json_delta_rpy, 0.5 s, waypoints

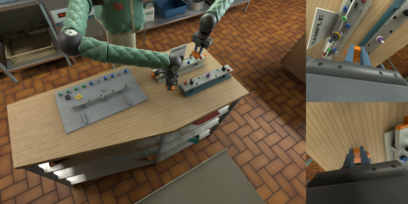R 765 107 84, -1 -1 -100, -100 -1 1, 19. L 647 342 202, -1 -1 -100, 85 53 -1, 19. Base. Camera 1357 -246 938, -50 22 -84, 33 94 5

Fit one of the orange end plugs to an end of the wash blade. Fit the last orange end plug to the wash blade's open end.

{"right": {"position": {"x": 20.0, "y": 50.0, "z": 1.2}, "rotation": {"roll": 0.6, "pitch": -0.2, "yaw": 7.6}, "grip": 0.00}, "left": {"position": {"x": 20.9, "y": 125.1, "z": -30.8}, "rotation": {"roll": 0.3, "pitch": -0.4, "yaw": -8.7}, "grip": 0.01}, "base": {"forward": 0.0, "left": -0.1, "turn_left": 0.0}}
